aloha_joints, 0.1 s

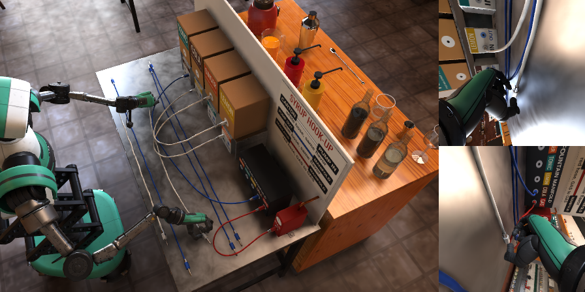R joints 28 58 -23 97 11 -59 3, 585 -496 818, 14 -72 -68, 98 21 -1, 10, tips 17 30 106, 18 65 108, 6 44 74, -10 40 66, -21 39 59. L joints 45 41 -48 103 -2 -80 14, 595 282 811, 19 70 -69, -96 27 1, 10, tips 17 -29 106, 18 -65 107, 6 -44 74, -10 -40 66, -22 -39 60. Torso joints 203. Base. Camera 440 -966 2192, 22 51 -83, 91 -41 0
[0.780, 0.712, -0.835, 1.797, -0.035, -1.398, 0.240, 0.10, 0.017, -0.029, 0.106, 0.018, -0.065, 0.107, 0.006, -0.044, 0.074, -0.010, -0.040, 0.066, -0.022, -0.039, 0.060, 0.487, 1.014, -0.400, 1.689, 0.191, -1.027, 0.048, 0.10, 0.017, 0.030, 0.106, 0.018, 0.065, 0.108, 0.006, 0.044, 0.074, -0.010, 0.040, 0.066, -0.021, 0.039, 0.059, 0.203, 0.000, 0.000, 0.000]

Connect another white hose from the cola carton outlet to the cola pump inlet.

[0.753, 0.735, -0.833, 1.826, -0.041, -1.396, 0.256, 0.10, 0.017, -0.029, 0.106, 0.017, -0.065, 0.108, 0.006, -0.044, 0.074, -0.010, -0.040, 0.066, -0.021, -0.039, 0.060, 0.457, 1.023, -0.394, 1.695, 0.180, -1.009, 0.067, 0.10, 0.017, 0.030, 0.107, 0.017, 0.065, 0.108, 0.006, 0.044, 0.074, -0.010, 0.040, 0.065, -0.021, 0.039, 0.059, 0.203, 0.000, 0.000, 0.000]
